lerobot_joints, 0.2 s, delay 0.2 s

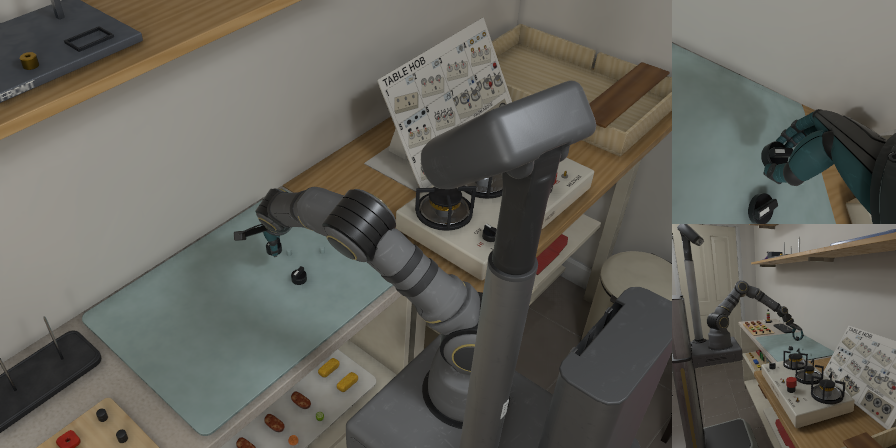R joints -33 40 -38 96 -5 23 50, 584 -34 83, 1 0 -100, 78 -62 0, 27, tips 12 17 104, 18 58 105, 4 57 105. Torso joints 585. Base. Camera -321 689 1159, 53 -53 -66, -73 -69 -3
{"j1.pos": -32.6, "j2.pos": 40.1, "j3.pos": -38.3, "j4.pos": 96.3, "j5.pos": -5.4, "j6.pos": 22.5, "j7.pos": 50.3, "grip.pos": 34, "thumb_x.pos": 12.5, "thumb_y.pos": 17.3, "thumb_z.pos": 104.2, "index_x.pos": 17.6, "index_y.pos": 57.8, "index_z.pos": 105.2, "middle_x.pos": 3.6, "middle_y.pos": 56.7, "middle_z.pos": 104.8, "t1.pos": 584.6, "forward.pos": 0.0, "left.pos": 0.0, "turn_left.pos": 0.0}

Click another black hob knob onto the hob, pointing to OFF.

{"j1.pos": -36.7, "j2.pos": 30.1, "j3.pos": -47.4, "j4.pos": 97.6, "j5.pos": -8.6, "j6.pos": 35.1, "j7.pos": 54.5, "grip.pos": 15, "thumb_x.pos": 13.4, "thumb_y.pos": 28.0, "thumb_z.pos": 102.3, "index_x.pos": 17.6, "index_y.pos": 51.2, "index_z.pos": 103.7, "middle_x.pos": 3.6, "middle_y.pos": 54.2, "middle_z.pos": 103.8, "t1.pos": 584.5, "forward.pos": 0.1, "left.pos": 0.1, "turn_left.pos": 0.0}
